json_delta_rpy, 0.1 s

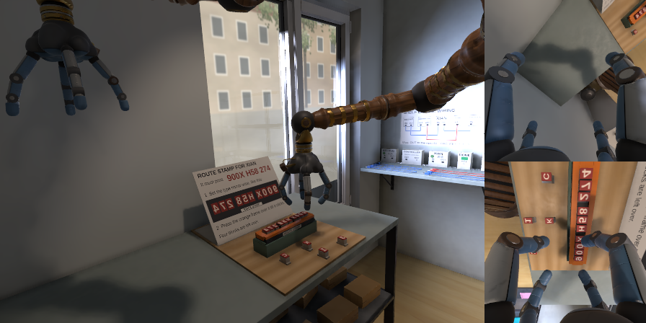R 605 -302 161, 1 0 -100, 71 -71 0, 90, tips 0 -55 179, 56 0 179, 0 55 179, -56 0 179. L 763 339 535, 0 0 -100, 0 -100 0, 195, tips 0 110 179, 110 0 179, 0 -110 179, -110 0 179. Base. Camera 43 412 483, 78 -60 -18, -62 -78 -8

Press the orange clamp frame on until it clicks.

{"right": {"position": {"x": -11.9, "y": -15.8, "z": 8.1}}}
